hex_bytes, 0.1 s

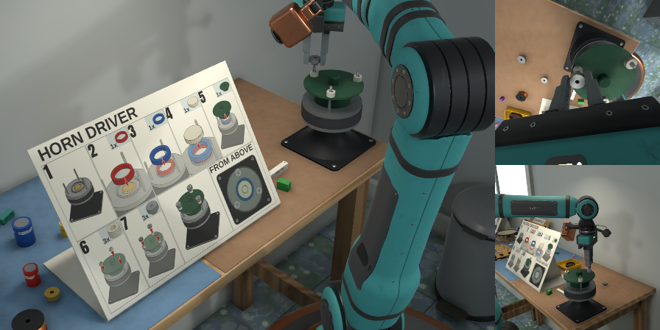R 145 623 1277, 0 100 -1, 98 -1 -17, 24. Base. Camera 818, 0 58 82, 100 0 0

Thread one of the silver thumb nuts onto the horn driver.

7FD7FB818800800800E27800800800
